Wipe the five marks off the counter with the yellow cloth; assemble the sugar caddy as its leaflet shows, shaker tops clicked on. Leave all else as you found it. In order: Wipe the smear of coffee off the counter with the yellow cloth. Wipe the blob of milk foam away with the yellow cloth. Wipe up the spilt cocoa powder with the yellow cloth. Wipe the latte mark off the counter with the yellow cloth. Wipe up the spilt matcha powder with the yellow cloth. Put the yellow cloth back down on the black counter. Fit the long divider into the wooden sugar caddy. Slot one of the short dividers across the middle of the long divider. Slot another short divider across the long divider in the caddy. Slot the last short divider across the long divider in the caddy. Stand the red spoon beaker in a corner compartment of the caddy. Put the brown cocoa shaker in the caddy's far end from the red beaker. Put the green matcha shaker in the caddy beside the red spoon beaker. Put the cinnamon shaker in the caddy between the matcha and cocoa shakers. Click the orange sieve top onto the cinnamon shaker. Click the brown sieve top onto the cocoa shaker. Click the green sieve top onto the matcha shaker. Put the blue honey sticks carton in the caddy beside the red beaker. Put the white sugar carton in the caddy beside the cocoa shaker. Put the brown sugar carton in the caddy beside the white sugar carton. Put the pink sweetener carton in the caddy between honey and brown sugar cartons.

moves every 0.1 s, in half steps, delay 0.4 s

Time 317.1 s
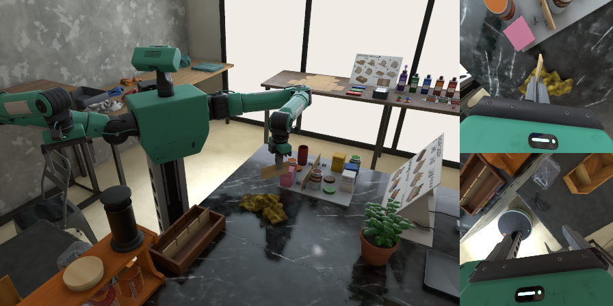C529 R371628465500600500413500450110e293594510 L543679532501600501535501406003e581629619

L412500431500526500500
L410500431500528500500
L412502431500528502500
L412502431498528501500e447492396
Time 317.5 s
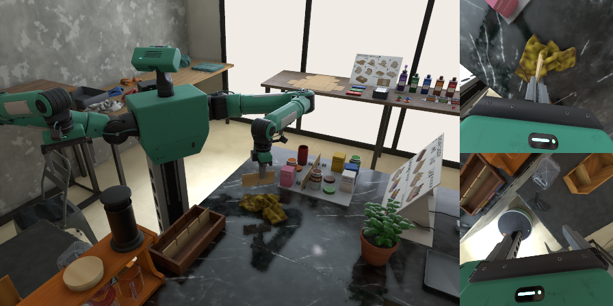C529 R371628465500600500413500450110e293594510 L524680517500600501516501401003e579627595

L412502431498528501500e440494399
L412500431498528500500
L412502431500526500500
L412502431500526500500
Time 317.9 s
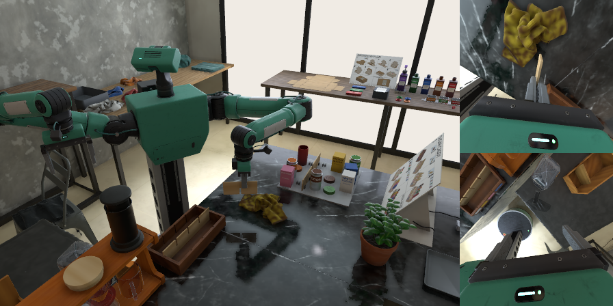C529 R371628464500600500413500450110e293594510 L506681502500600501496501400003e570626571

L411502433498528501500
L413500434498528501500
L414500432498526501500
L416500432498526500500
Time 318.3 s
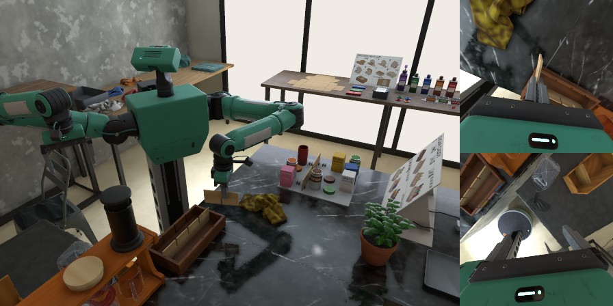C529 R371628465500600500413500450110e293594510 L487681487501600501477502403003e557625551

L422504440498524500500
L443516457498518501500
L469526476500510502500
L492520492
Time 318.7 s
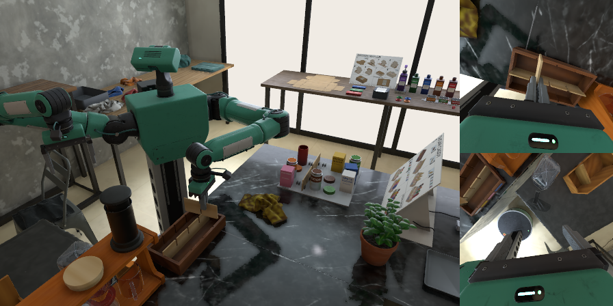C529 R371628465500600500413500450110e293594510 L469682472500600501458501409003e540626535

hold
L503498505498500500500
L501498504
hold
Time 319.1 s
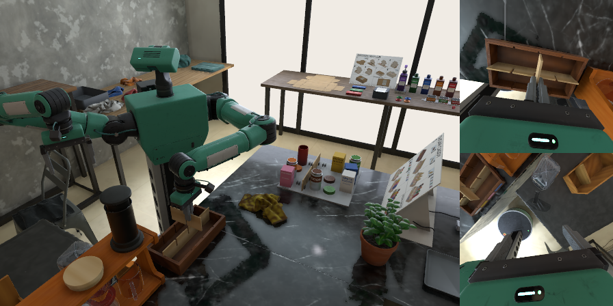C529 R371628464500600500413500450110e293594510 L458686463500600501448501414003e527629526

L502504509
L503510513
L503514511500502500500
L502516507
